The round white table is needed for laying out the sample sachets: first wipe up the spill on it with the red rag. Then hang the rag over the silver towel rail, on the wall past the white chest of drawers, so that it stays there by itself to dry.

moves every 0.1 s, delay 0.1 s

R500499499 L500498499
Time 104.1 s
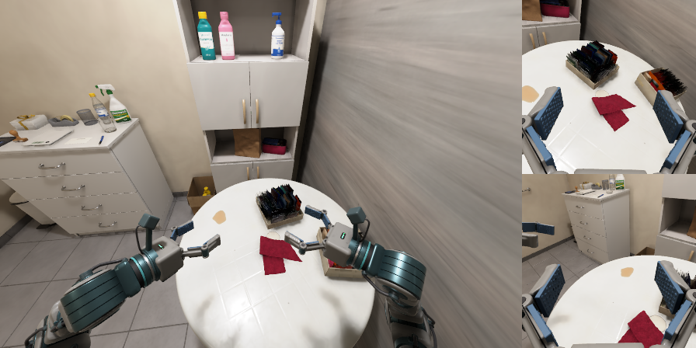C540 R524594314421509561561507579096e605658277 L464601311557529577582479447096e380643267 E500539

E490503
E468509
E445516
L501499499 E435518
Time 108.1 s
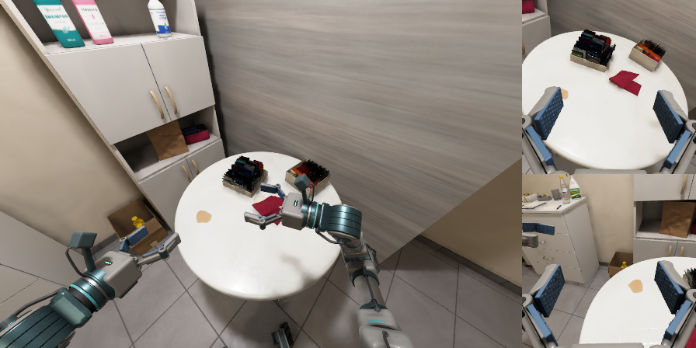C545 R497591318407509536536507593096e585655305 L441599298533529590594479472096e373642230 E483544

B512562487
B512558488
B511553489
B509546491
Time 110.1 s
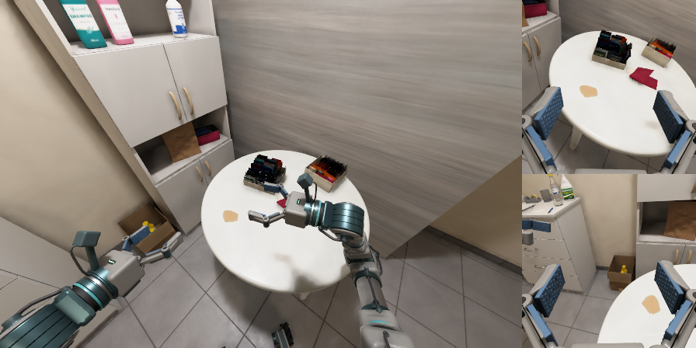C545 R501595322408514537539508592096e590656304 L442599298533529590594479472096e374641232 E483544

R524526532493505489491
R526528535493506488500
R527529535493506488496
R527529535493506488500
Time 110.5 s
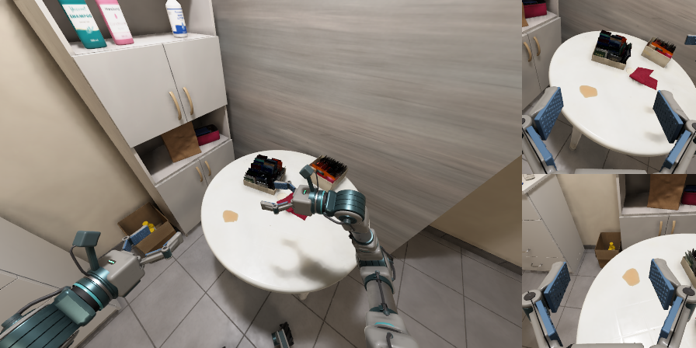C545 R511607336415533542547511587082e599655299 L442599298533530590594479472096e373641232 E483544

R526528535492506488496
R526528535492507488500
R526528534493507488497
R526529534493506488500
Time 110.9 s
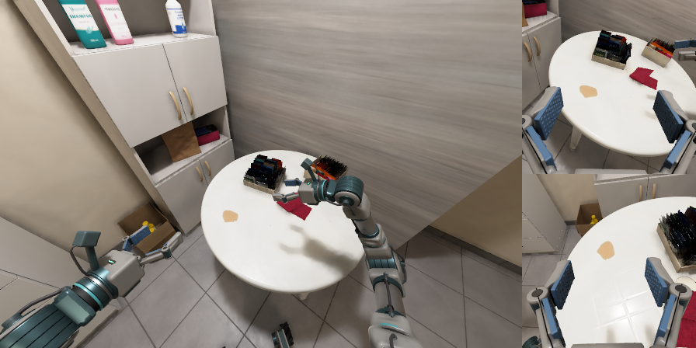C545 R522620352426552544557512582075e604652298 L442599298533530590594479472096e373641231 E483544

R527528534493506488496e500493503
R527527534493507488500e497493505
R526528534492507487496
R526527534493507487500
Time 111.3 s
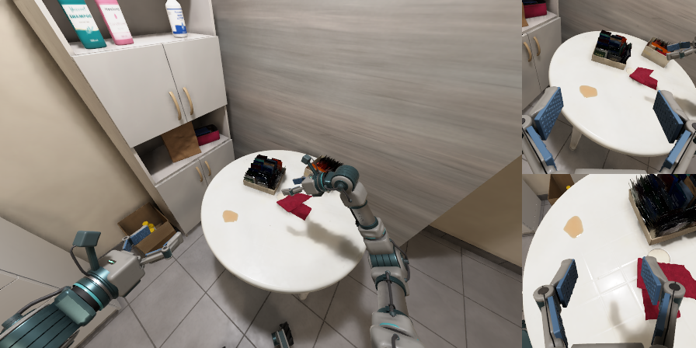C545 R534633367441569542566510575067e604649299 L442599298533530590594479472096e373641231 E483544

R526527534493506488497
R526527534493506488500
R525527534493507488496
R525527534493507488500
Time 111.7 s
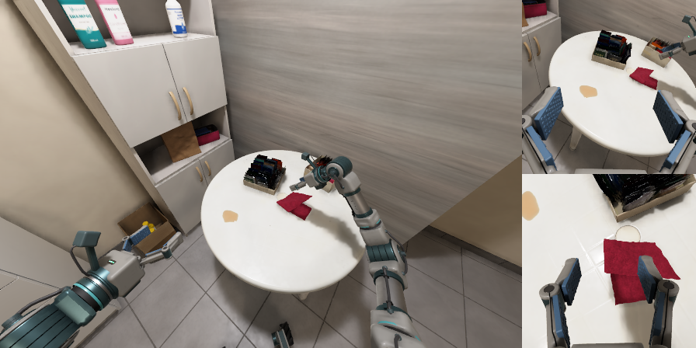C545 R545646382458582538573506568060e601644303 L442599298533530590594479472096e373641231 E483544

R524525533494506488500
R519519526495505490500
R513512518497504493500
R506505508499502496500
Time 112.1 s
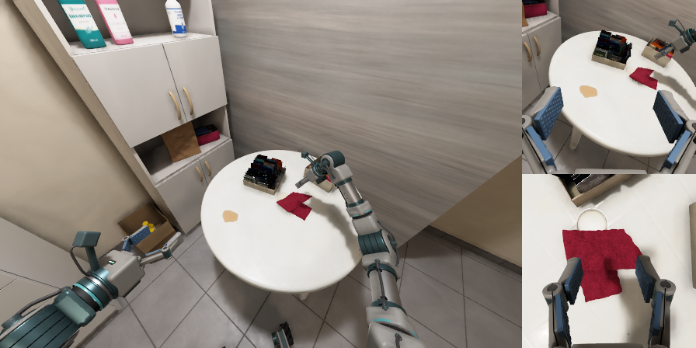C545 R554656394472590532578502563060e594639307 L442599298533530590594479472096e373641231 E483544

R501500502501501498497
R499498499501500499497
hold
hold
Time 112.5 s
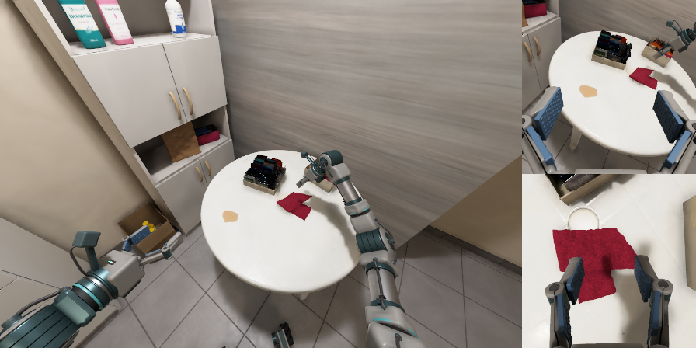C545 R554656395474591533578500562057e594639308 L442599298533530590594479472096e373641231 E483544

hold
hold
hold
R499496498
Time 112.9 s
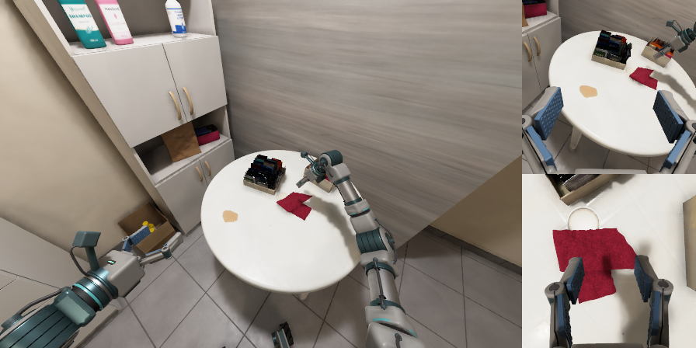C545 R554656395474591533578500562057e594639308 L442599298533530590594479472096e373641231 E483544

R498496498
hold
hold
R500500499
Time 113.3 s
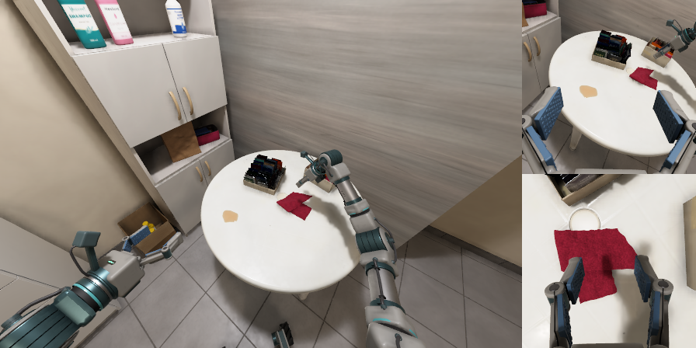C545 R554656394474591533578500562057e594639308 L442599298533530590594479472096e373641231 E483544

R499511500
R499526501
R498540503500500501500
R498547504
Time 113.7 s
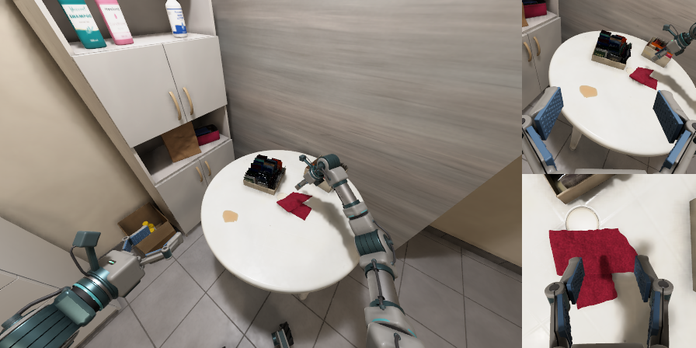C545 R553666396474591533578500562057e594643307 L442599298533530590594479472096e373641231 E483544

R497543503e492521496
R497534502501500500500
R498526501
R498519501
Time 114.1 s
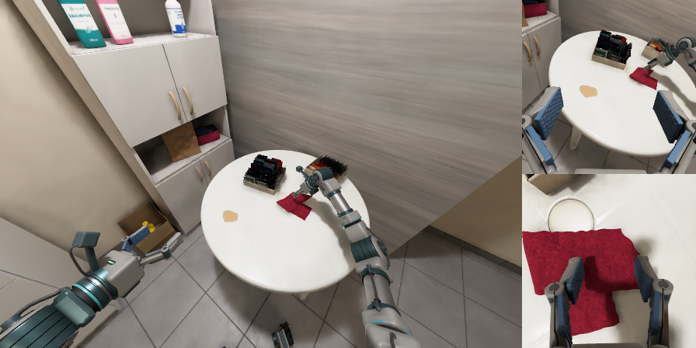C545 R552682397473591533578500562057e592650304 L442599298533530590594479472096e373641231 E483544

R499510500
hold
hold
hold
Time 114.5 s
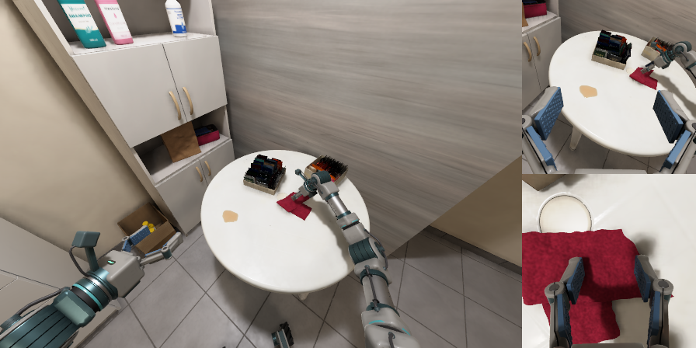C545 R552686397473590533578500562057e592652304 L442599298533530590594479472096e373641231 E483544

hold
R500500498
R500501498
R500501499
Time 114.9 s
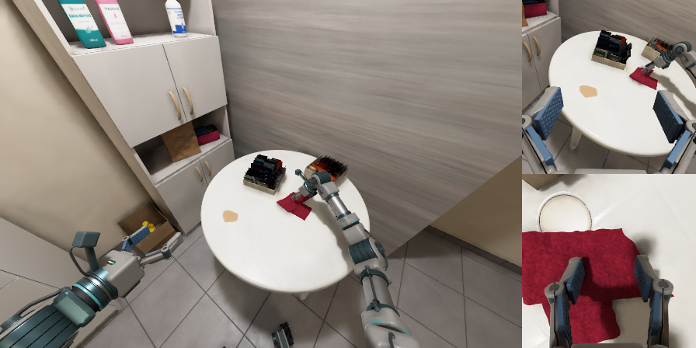C545 R552686397473590533578500562057e592652304 L442599298533530590594479472096e373641231 E483544

R500501499
R499501499
R500501499
R500501499
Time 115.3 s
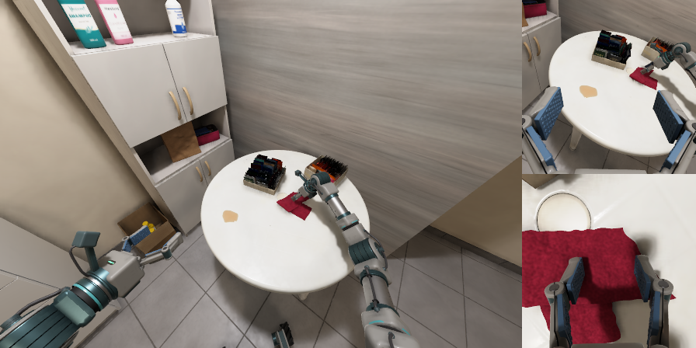C545 R552687397473591533578500562057e591652304 L442599298533530590594479472096e373641231 E483544

R500502499500500500486
hold
R499499499500500500472
R499499500
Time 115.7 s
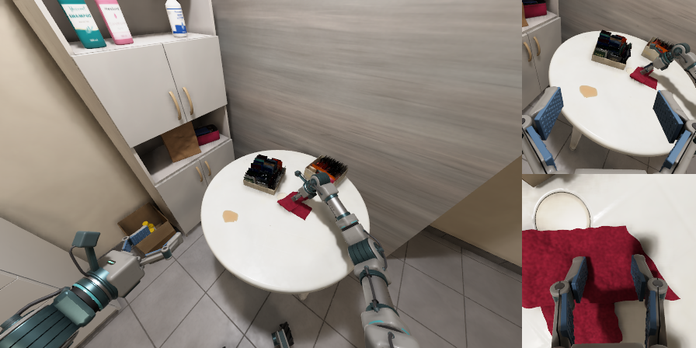C545 R552688397473590533578501562033e591652304 L442599298533530590594479472096e373641231 E483544

R499500501500500500490
R500500501501500500490
R500501500501500499490
R500501500500500499490
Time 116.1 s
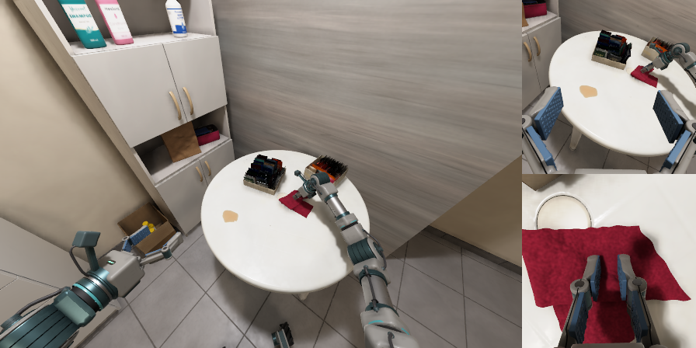C545 R552688398473590533578500562014e591652305 L442599298533530590594479472096e373641231 E483544

R499501500500500500493
R500501500500500500500
R500500499500500500495
hold
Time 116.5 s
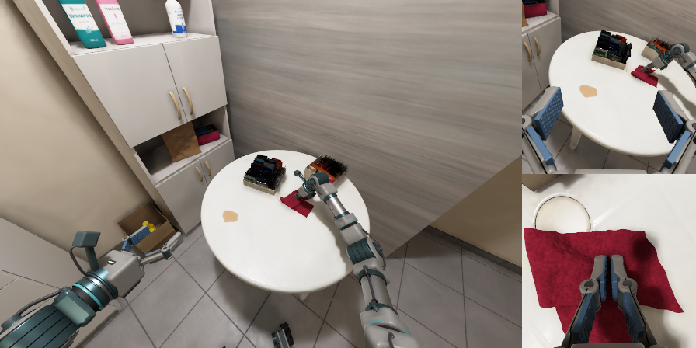C545 R551688398473590533578501562002e590652305 L442599298533530590594479472096e373641231 E483544

hold
hold
R500494499
R501489499500500500526
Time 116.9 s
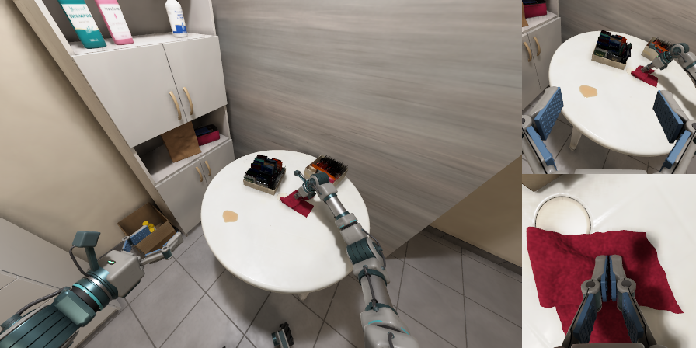C545 R551688398473590533578501562002e590652305 L442599298533530590594479472096e373641231 E483544

R504489501500503499500
R509492503500505499540
R511496504500506500540
R511500504500506500527
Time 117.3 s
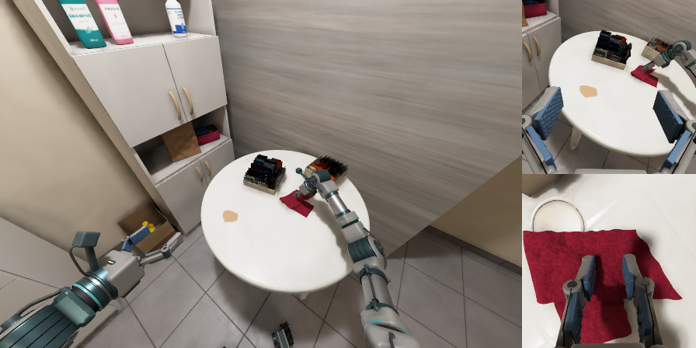C545 R554685400476591534582500558051e591650305 L442599298533530590594479472096e373641231 E483544

R508505503500505499500
R503507501
R500505499
hold
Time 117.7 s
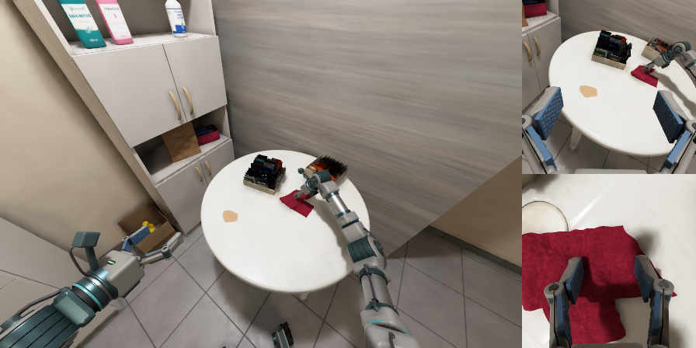C545 R556688401478591535584500554058e590650305 L442599298533530590594479472096e373641231 E483544

hold
hold
hold
hold
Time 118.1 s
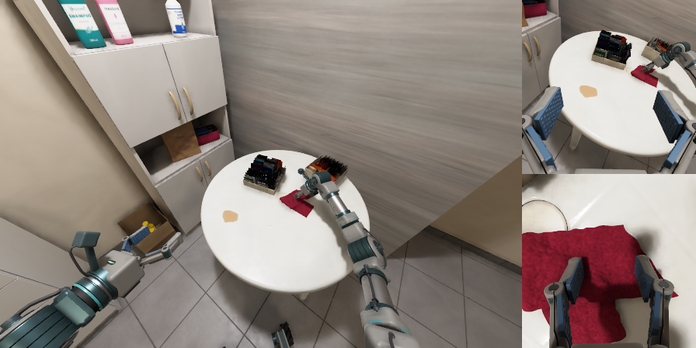C545 R556688401478591535584500554058e590651305 L442599298533530590594479472096e373641231 E483544

R501499499
hold
hold
hold
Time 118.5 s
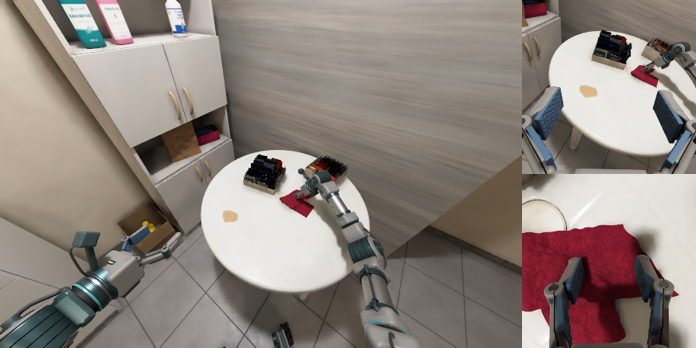C545 R557688401478591535584500554058e591651305 L442599298533530590594479472096e373641231 E483544

hold
R500500499
R500501499
R500501498
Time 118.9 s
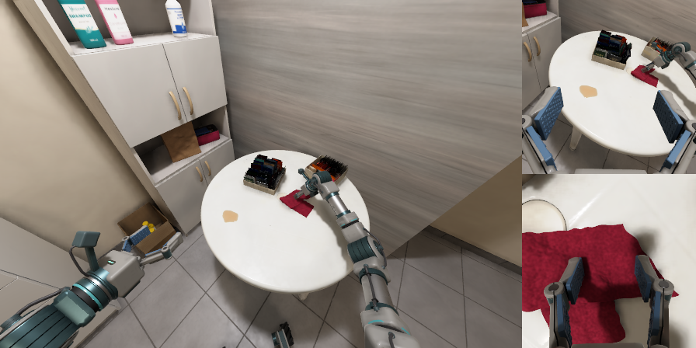C545 R557688401478591535584500554058e590651305 L442599298533530590594479472096e373641231 E483544

R500501498
R500501499
R500501499
R500502499
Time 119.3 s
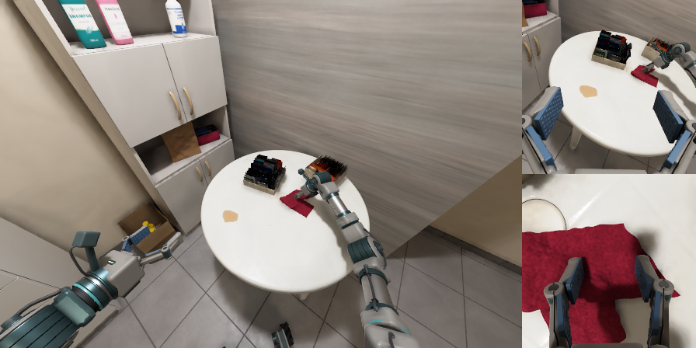C545 R557689401478591535584500554058e591651305 L442599298533530590594479472096e373641232 E483544

R500502499500500500485
R500501500
R500501500501500499490
R500503501501500499490
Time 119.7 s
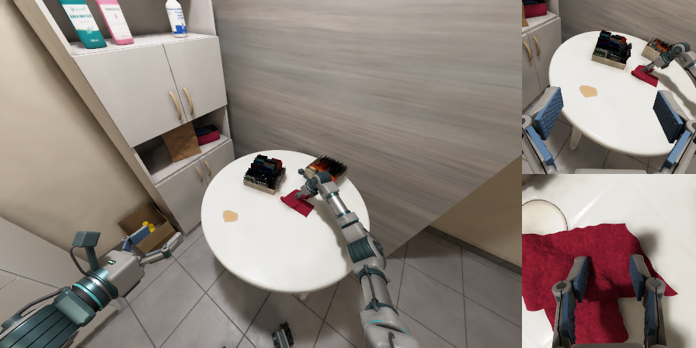C545 R557689401477591536584500554045e591651306 L442599298533529590594479472096e373641232 E483544

R500503501500500499490
R500502501500500499490
R500503501500500499490 L500499500
R500503501500500499490
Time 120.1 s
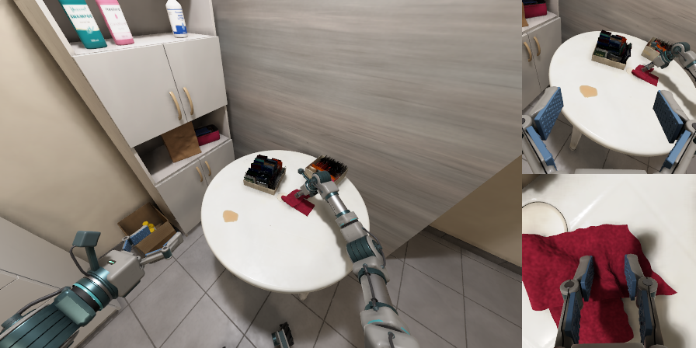C545 R556688402477591535584500554027e590651306 L442599298533529590594479472096e374641232 E483544

R500503500500500499490
R500503500501500499490
R501503500501500499491
R501503500500501500492
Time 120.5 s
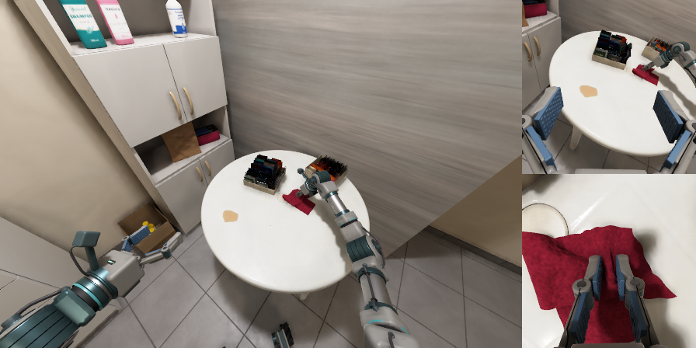C545 R556688402477591536584500554010e590651306 L442599298533529590594479472096e373641232 E483544

R501503499500501500495
R501503499
hold
hold
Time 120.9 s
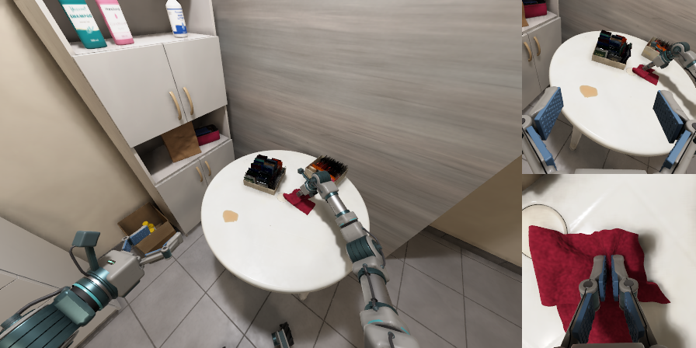C545 R556688402477590536584500554005e590651306 L442599298533529590594479472096e373641232 E483544

hold
R495489498
R488477496
R481464495500499500500
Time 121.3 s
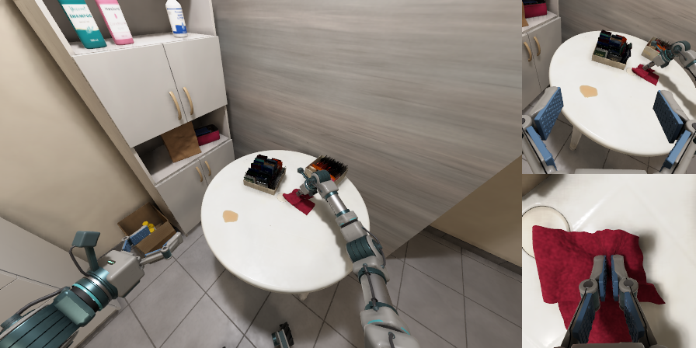C545 R554684401478591536585500553005e589649306 L442599298533530590594479472096e373641231 E483544

R476456493501499500490
R468461486501499500500
R461473479501499501500
R457486473
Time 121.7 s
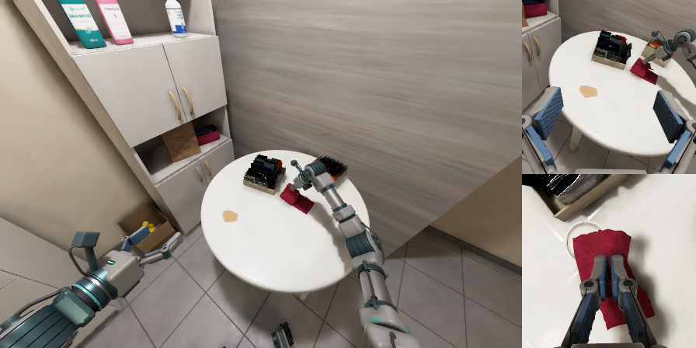C545 R540669396477590537584499555004e587646308 L442599298533530590594479472096e373641231 E483544

R456496470501499501500
R454501470501498502500e486516499
R452501473501498502500
R450501486501499501500
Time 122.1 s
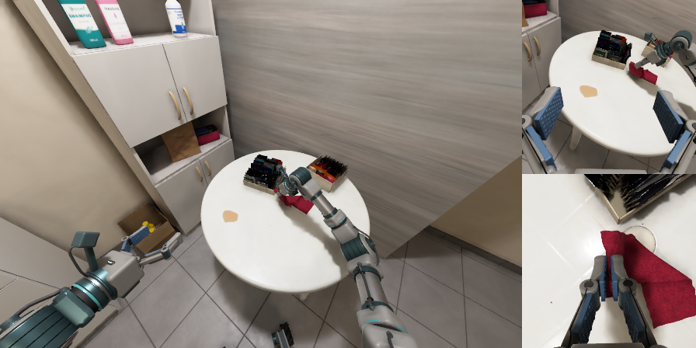C545 R521669384475589538583499556004e583652307 L442598298533530590594479472096e373641231 E483544

R448500501501499501500
R448500511502498502500
R449500515
R449503514502499501500
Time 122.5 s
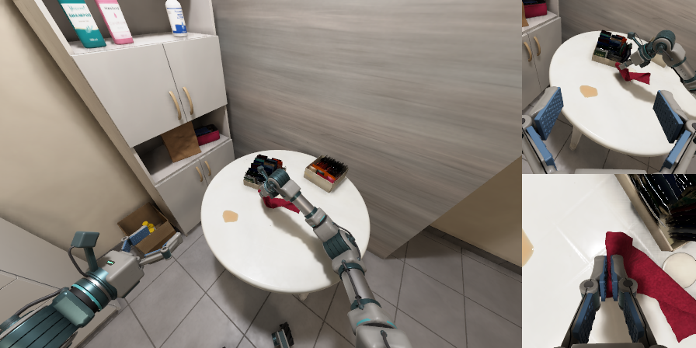C545 R499670387473588539582500557004e566649311 L442598298533530590594479472096e373641231 E483544

R450507509503499501500
R453517499
R459525490
R467529486501499501500
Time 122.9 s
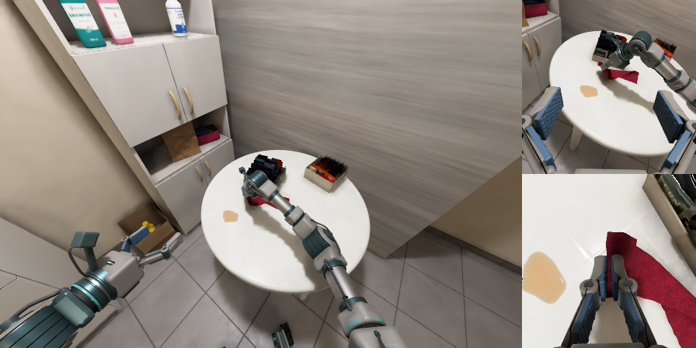C545 R479677388472587541581499558004e550648311 L442598298533530590594479472096e374641231 E483544

R474527486
R482522489
R489516492
R495508495e492506495
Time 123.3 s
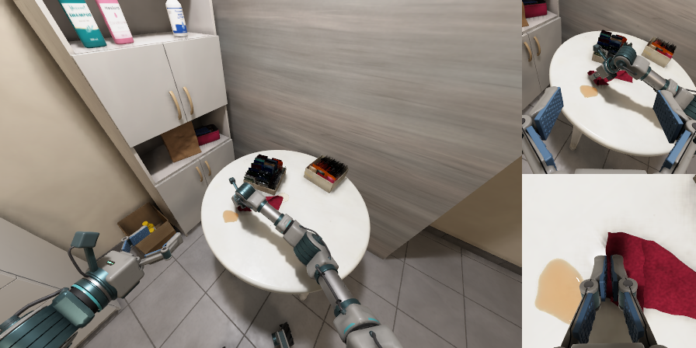C545 R470687384471587541581499559004e545652308 L442598298533530590594479472096e374641231 E483544

Re494503497
hold
hold
hold
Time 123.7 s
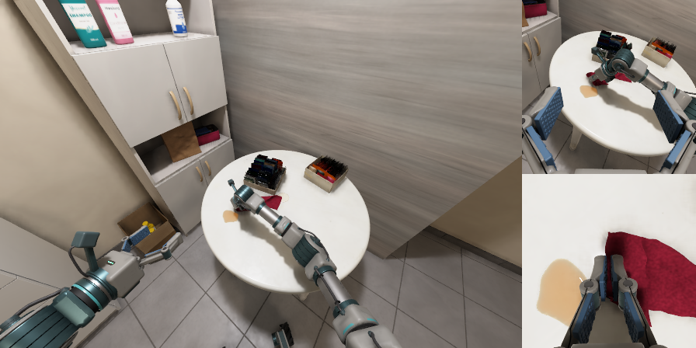C545 R469688384471587541581499559004e544653308 L442599298533529590594479472096e374641231 E483544

hold
R501500499
R500501498
R495501494
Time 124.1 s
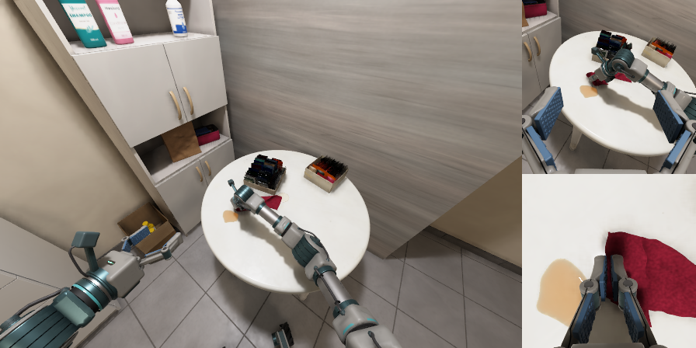C545 R469688384471587541581499559004e544653308 L442599298533529590594479472096e374641231 E483544

R488501489
R481502485
R478502483
R477501482
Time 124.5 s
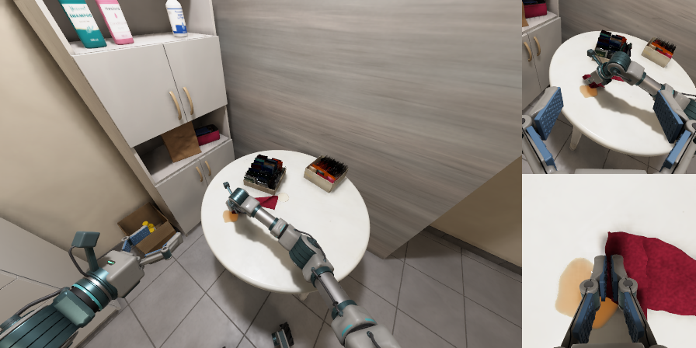C545 R462688379471586541581499559004e539654307 L442599298533529590594479472096e374641232 E483544

R477502482
R477502482
R477502482
R476502481
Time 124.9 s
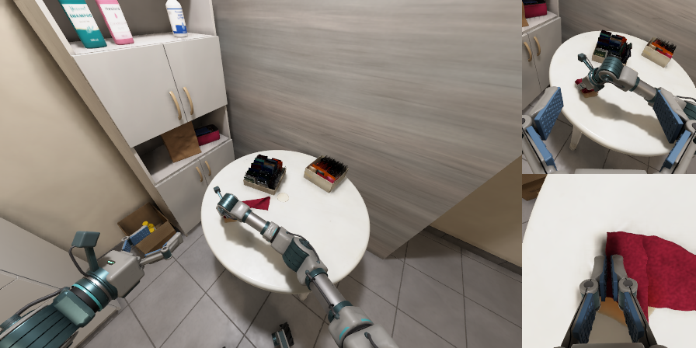C545 R452688372471586541581499559004e533654305 L442599298533529590594479472096e374641232 E483544

R478501482
R484501484
R492502488
R507502496
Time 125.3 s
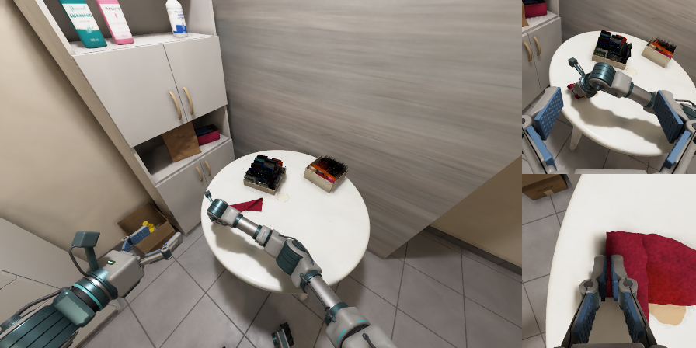C545 R445688366471586541581499559004e529654303 L442599298533529590594479472096e374641232 E483544

R521502503
R529502508
R531502509
R531503510
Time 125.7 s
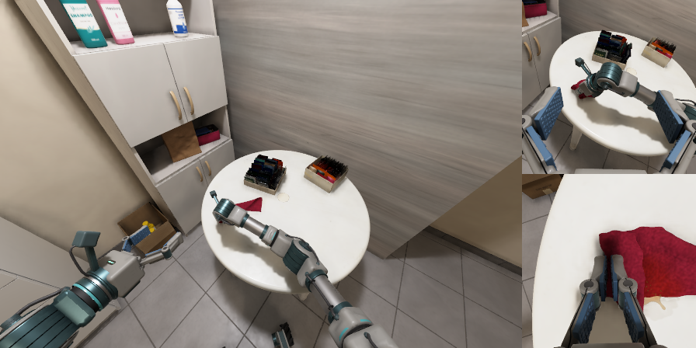C545 R454688368471586541581500559004e538656305 L442599298533529590594479472096e374641232 E483544

R531503510
R532502510
R532503510
R531503509
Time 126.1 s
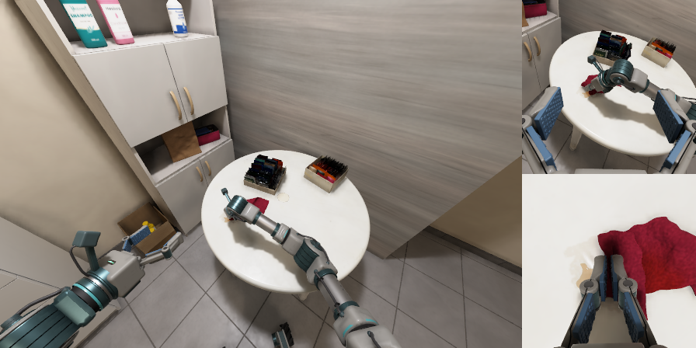C545 R465688371470586541581500559004e546658306 L442599298533529590594479472096e374641232 E483544

R530503509
R527503507
R520503503
R505503495
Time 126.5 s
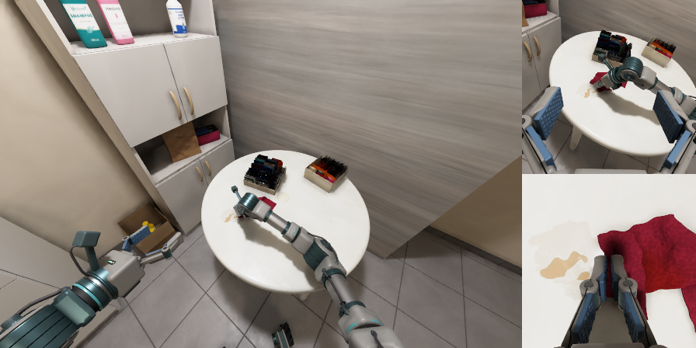C545 R475688374470586541581500559004e556659307 L442599298533529590594479472096e374641232 E483544

R489503487
R480503482
R476502481
R476502481
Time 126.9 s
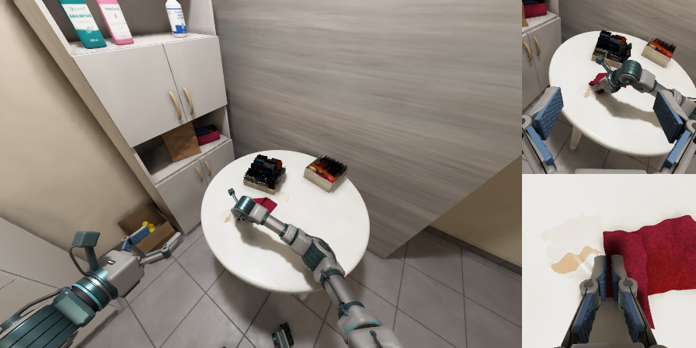C545 R468688369471586542581499558004e551660306 L442599298533529590594479472096e374641232 E483544

R475502481
R476502481
R476502481
R476502481
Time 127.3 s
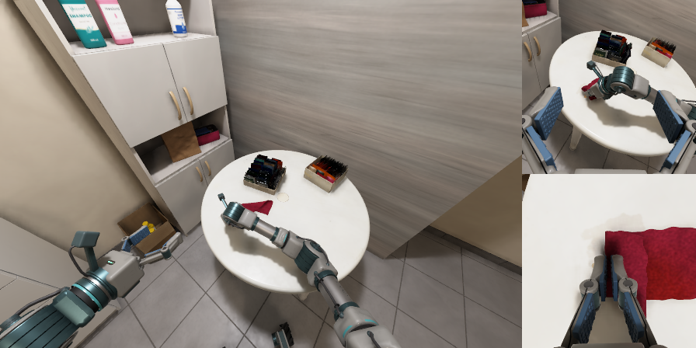C545 R458688361471586542581499559004e544660305 L442599298533529590594479472096e374641231 E483544

R476502481
R477502481
R477502481
R478501483
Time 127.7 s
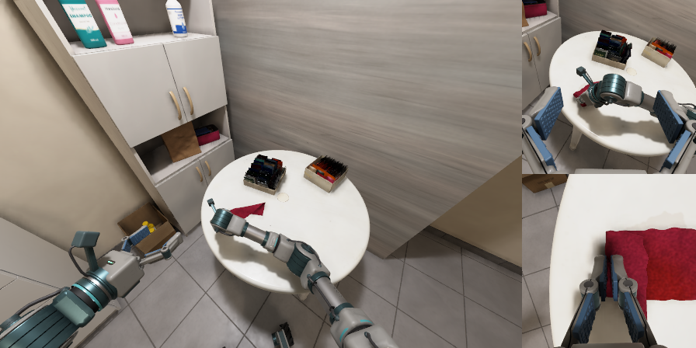C545 R448688354471586541581499559004e536660303 L442599298533529590594479472096e374641232 E483544

R482501486
R489502491
hold
hold
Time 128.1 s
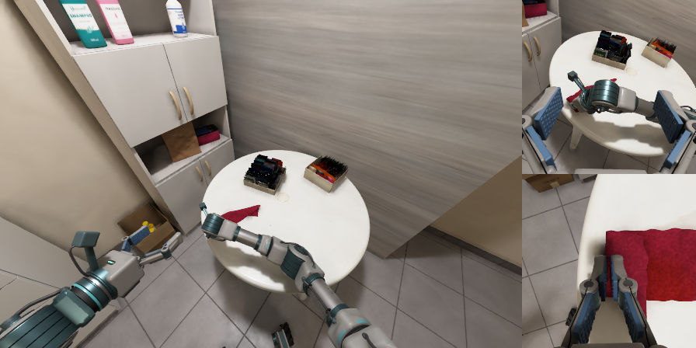C545 R443688351472586541581499559004e532659302 L442599298533529590594479472096e374641232 E483544

hold
R503488498e504490507
R505476497e506483511
R508462498
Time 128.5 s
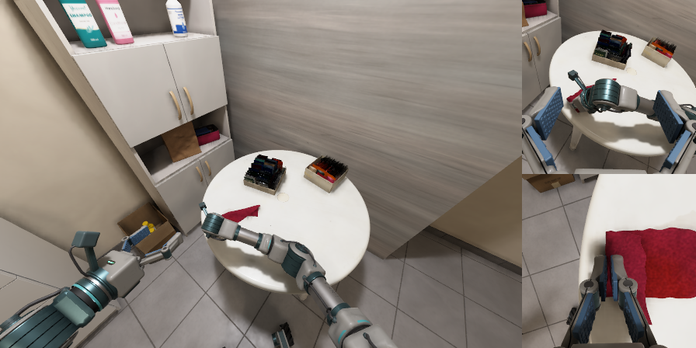C545 R444684350471586541581499559004e535656304 L442599298533530590594479472096e374641231 E483544

R511452497
R513447497500499500500
R515449496501498498500
R520455495503494495500
